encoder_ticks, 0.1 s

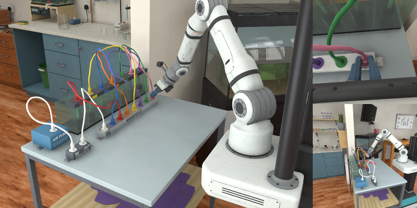R joints 35 38 110 101 24 -129, 670 -292 51, 64 1 -77, 1 -100 0, 14. Torso joints 492. Camera -60 984 671, 44 -79 -42, -87 -50 2
2451,2478,3297,3192,2321,575,14,492

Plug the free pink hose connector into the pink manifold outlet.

2450,2478,3297,3191,2320,577,26,492
